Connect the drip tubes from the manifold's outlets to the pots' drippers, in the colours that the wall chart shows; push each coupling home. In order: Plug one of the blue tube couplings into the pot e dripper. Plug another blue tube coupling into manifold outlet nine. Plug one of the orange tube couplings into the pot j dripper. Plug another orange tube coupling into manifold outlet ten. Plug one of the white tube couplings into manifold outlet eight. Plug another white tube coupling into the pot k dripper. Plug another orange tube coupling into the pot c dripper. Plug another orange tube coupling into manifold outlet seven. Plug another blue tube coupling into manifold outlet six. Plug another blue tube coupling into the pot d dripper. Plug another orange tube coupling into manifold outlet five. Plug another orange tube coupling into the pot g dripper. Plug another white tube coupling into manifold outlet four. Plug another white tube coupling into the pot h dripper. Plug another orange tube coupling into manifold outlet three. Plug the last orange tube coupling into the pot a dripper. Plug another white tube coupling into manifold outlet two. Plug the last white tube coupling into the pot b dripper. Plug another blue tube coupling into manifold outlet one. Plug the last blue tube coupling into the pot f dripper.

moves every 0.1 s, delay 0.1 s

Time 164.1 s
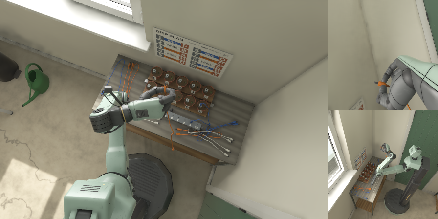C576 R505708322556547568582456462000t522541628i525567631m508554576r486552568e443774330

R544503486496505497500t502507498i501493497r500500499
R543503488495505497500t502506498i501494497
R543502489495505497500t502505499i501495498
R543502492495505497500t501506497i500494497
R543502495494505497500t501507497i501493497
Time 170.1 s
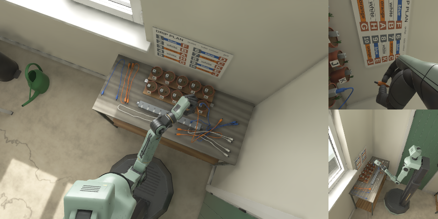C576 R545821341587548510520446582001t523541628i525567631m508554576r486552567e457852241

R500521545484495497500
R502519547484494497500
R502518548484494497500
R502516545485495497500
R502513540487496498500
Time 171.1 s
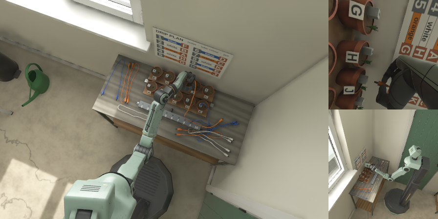C576 R547837380591541501504489599000t523541628i525567631m508554576r486552567e467842273

Rt501505498i501495497
Rt501504498i501496498
hold
R500502499499499499500
R501506499497499499500
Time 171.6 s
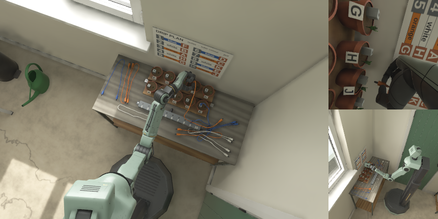C576 R547837380591541501503489599001t524540629i525567631m508554576r486552567e467842273

R501510499497499499500
R500511500497499499500
R500510500498499499500
R500508500
R500506499
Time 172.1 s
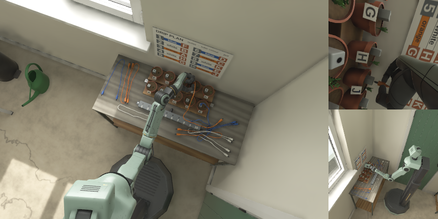C576 R547842379592540501501494600001t524540628i525567631m508554576r486552567e467843271

hold
Rt500505498i500494497r500500501
Rt500506498
Rt501507497i501493496
Rt501508497i501492496
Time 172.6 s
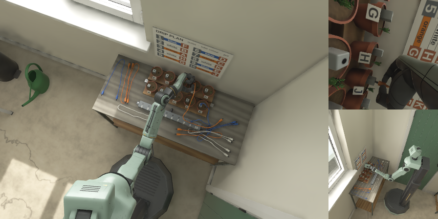C576 R547843379592540501501493600001t523540628i524567631m508554576r486552568e467843271

Rt502509496i502491495
Rt502516492i503485491m500500501r500499501
Rt503523487i505478485
Rt503524486i505476483
Rt503525486r500500499
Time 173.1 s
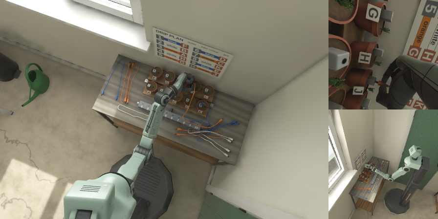C576 R547843379592540501501494600000t523541628i525566631m508554577r486551569e467843271

R500502500m500500499
R501504500i505477484
R501507499
R501510498
R501513498
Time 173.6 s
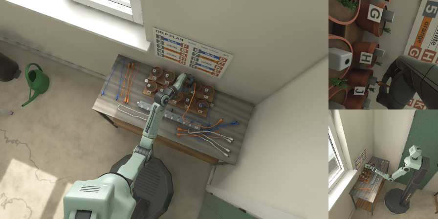C576 R547844379592539502501493600000t522542628i525567631m508554576r486551568e467843270

R501515498
R502516497
hold
R502510498
hold
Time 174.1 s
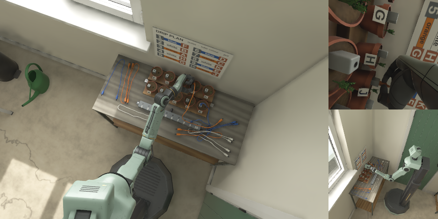C576 R547846379592539502501492600000t521543628i525567631m508554576r486551568e467844270

hold
R501506499
R501503501t504518490i504480488
R501502501t501507497i501493497
Rt499500500i499500500
Ri500501500
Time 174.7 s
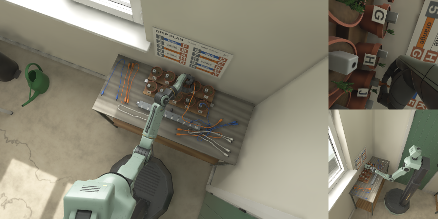C576 R547846379592540501501493600000t521542628i525567631m508554576r486551568e467843270

Rt500499500
Ri500501499
Rt501497500i500502500
Rt502493500i499508500m500499504r500499503
Rt502493500i499509499m500498508r500498507
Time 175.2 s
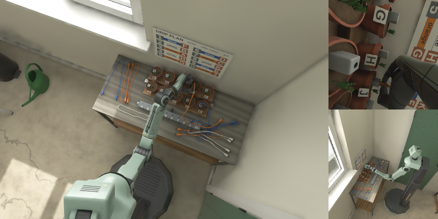C576 R547847379592540501501494600003t520540628i524570631m508554576r486551568e467843270

Rt501496500i499505499m500498509r500497508
R499499500i500502499m500500507r500498508
R496497500t501499500i500501500m500501506
R492494500t501500500r500500503
R488490500
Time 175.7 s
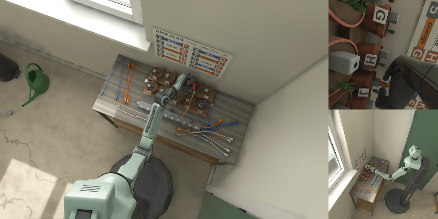C576 R546846379592540501501494600012t522534628i523578630m508552588r487548578e466844270

R486487500r500500501
R486488500
R489490500
R494494500
hold
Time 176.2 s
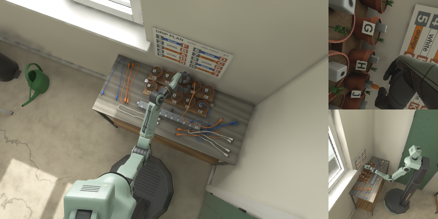C576 R539840379592540501501494600012t523534628i523578630m508553589r487548579e464844271

hold
hold
R498495499502502501500
R496488497505504502500
R495483496507507504500
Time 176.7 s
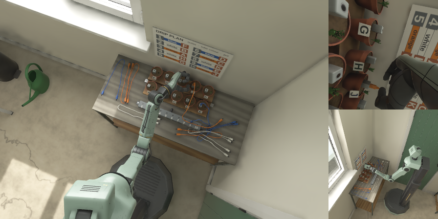C576 R538838379591541500503491600012t523534628i523578630m508553589r487548579e464844271

R495480494509509505500
R496478492511510505500
R498480491511511506500
R501481490511511506500
R504482488512512506500
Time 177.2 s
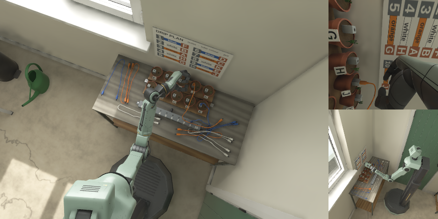C576 R536828374586551493523474594012t523534628i523578630m508553589r487548579e463842274

R506485487512512506500
R508487487511512506500
R509489487511512506500
R511491486511512506500
R512493485511512506500
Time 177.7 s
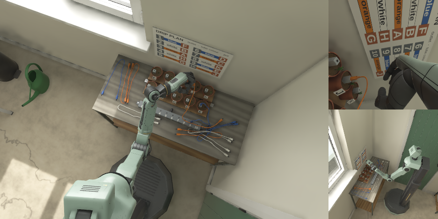C576 R540821367577563488546458578012t523534628i523578630m508553589r487548579e464841277

R513494485511512505500
R514496485511512505500
R514498485511512506500
R514500485511512506500
R515501484511512505500
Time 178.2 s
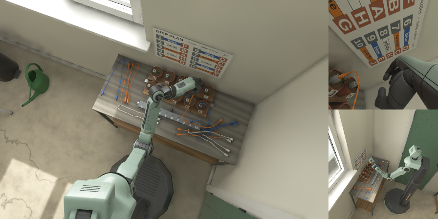C576 R548819358565575487569449552012t523534628i523578630m508553589r487548579e468839279

R516502483511512505500
R516504483511512505500
R516505484511513504500
R515507484511513504500
R515508484511512505500
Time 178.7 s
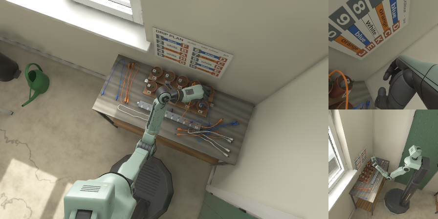C576 R556822348555583490582448522012t523534628i523578630m508553589r487548579e472839278

R515509484511512505500
R516510484511513505500
R515512484510513505500
R515513485510513504500
R515515485511513504500
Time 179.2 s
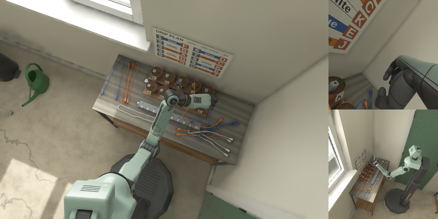C576 R563828341546589496589454494012t523534628i523578630m508553589r487548579e476838277

R515517485511512505500
R515518485511512505500
R515520487511513505500
R515522487510513505500
R515524487510513504500
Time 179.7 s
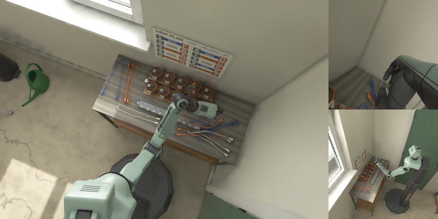C576 R571838333538593505587467463012t523534628i523578630m508553589r487548579e480838275

R514526488510513504500
R514528488510513505500
R514529489510513505500
R514532490510513505500
R513532490510512505500
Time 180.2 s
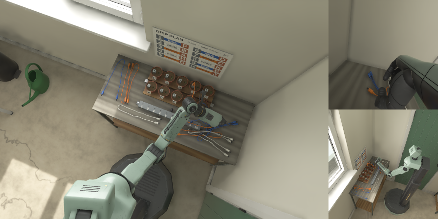C576 R579854327532594515576484438012t523534628i523578630m508553589r487548579e484838272

R511530492509511504500
R509527493508510503500
R507521495506507502500
R504515496503505502500
R502507498
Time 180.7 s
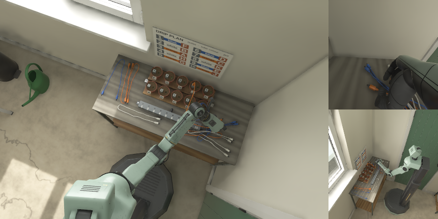C576 R585869324529593523564499423012t523534628i523578630m508553589r487548579e488838270

R500502500501500500500
R500500500
hold
hold
hold
R504504503
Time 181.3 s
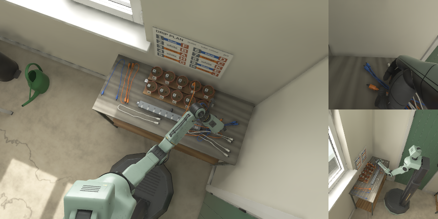C576 R585870323529593524564500423012t523534628i523578630m508553589r487548579e488838270

R508509507
R511515509500501500500
R511518509
R507518505
R502516501
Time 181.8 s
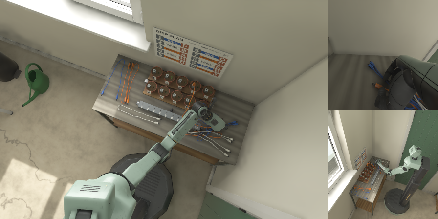C576 R589876327529593524563500422012t523534628i523578630m508553589r487548579e491835273

R500512500500500500500
R500509500
R500505500
hold
Rt499500501
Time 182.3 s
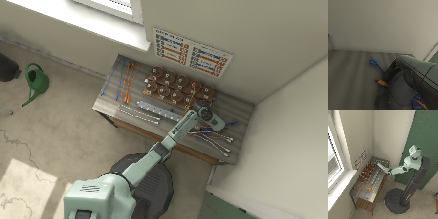C576 R590881327529593524563500422012t523534628i523578630m508553589r487548579e492834273

Rt499503501i500497501
Rt499504501i500496501
Ri500495500
Rt500503500i501495500
Ri501495500
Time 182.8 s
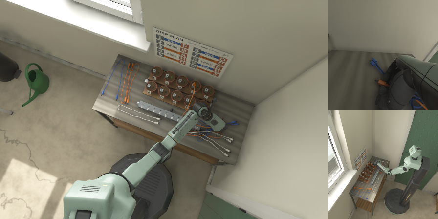C576 R590881327529593524563500422007t523537629i524575631m508553589r487548579e492834273

Ri501495500
Rt499502500i500495500
Rt499502500i500495500
Rt499503500i500495500
Rt500501500i500498499
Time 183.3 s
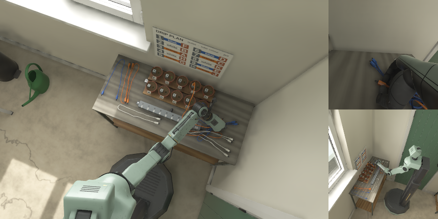C576 R590881327529593524563500422002t522540628i524569631m508553589r487548579e492834273

Rt500505498i501494497m500500498r500501498
Rt501509496i502491495m500500496r500500496
R499501500t501509496i502490495
R499495500m500500496r500500496
R499486501m500500496r500500497
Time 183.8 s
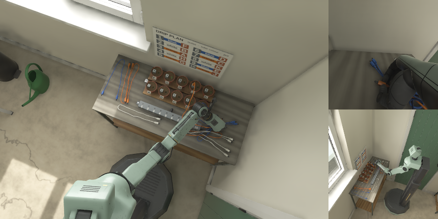C576 R590881327529593523563500422000t522541628i525567630m508553585r487548576e492835273

R500478500t501506498i501494497m500500496r500500497
R500477500t500503499i500496498m500500496r500501497
R500480500m500500496r500501497
R500487500i501496498r500501497
R500495500m500501497r500501497
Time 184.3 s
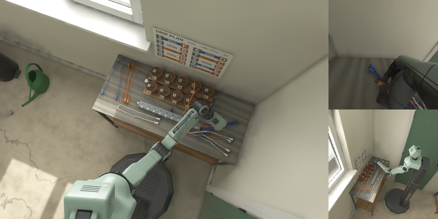C576 R590870327529593524563500422000t522541628i525568630m508553578r487549570e492834274

hold
Rm500501498r500502498
hold
R500497500499498499500
R499492501498496498500
R498487502498493496500
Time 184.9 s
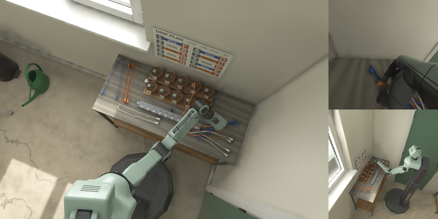C576 R590870327529593523564499423001t522541628i525568630m508554576r486552567e492834274

R498482502497489494500
R497478502495487494500t501505499
R497475503495486493500
R497474503495485492500t501506498i501494498
R497474503495484492500t501507497i501493497
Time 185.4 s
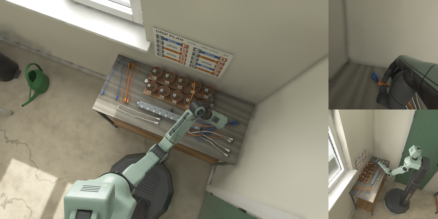C576 R589858329534591523579485441001t522541629i525568631m508554576r486552567e487838269

R496473502495484492500i501492496
R497473502495485492500t501508496i501492495
R497474502495485492500t502509496i502491495
R497474502496484492500
R496474501495484492500
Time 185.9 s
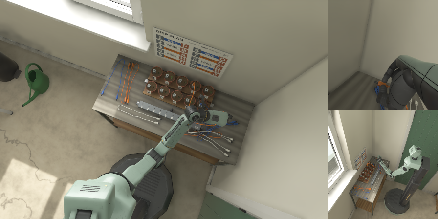C576 R587844330540588525589469466000t522541628i525567631m508554576r486552567e484841265

R496475501495485492500t501509496
R497476501495485492500
R497477501495485492500
R497478501496485492500
R497479500496485492500
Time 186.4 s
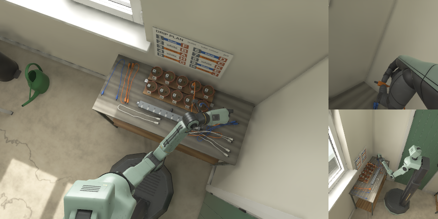C576 R585829331546584529588452500000t522541628i525567631m508554576r486552567e482844260

R496480499495485491500
R496481499495485491500
R497482500496485491500
R497484499496485491500
R496486499495485491500
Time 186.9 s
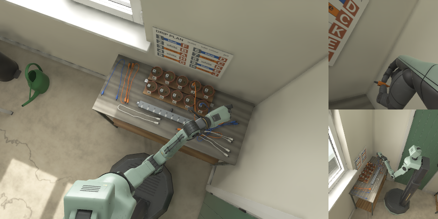C576 R584819331550579535576441526000t522541628i525567631m508554576r486552567e482845256

R496487498495485491500
R496488497496485491500
R496491497496485491500
R496494497495486490500
R496496497495486490500
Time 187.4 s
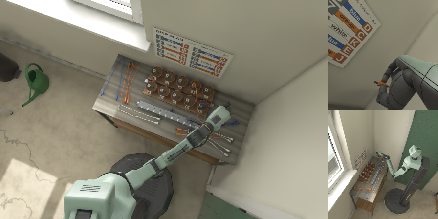C576 R582812330553574542553433551000t522541628i525567631m508554576r486552567e484845252

R495499497495486490500
R494502497495486490500
R494504497496485490500
R494506496496485491500
R494509496496486490500
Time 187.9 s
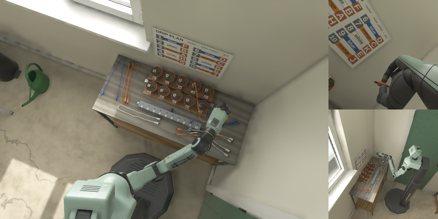C576 R579811329555567550523431568000t522541628i525567631m508554576r486552567e484846247

R494511496496486490500
R493514496496486490500
R493515496496486490500
R493516496496486490500
R493517496497486489500
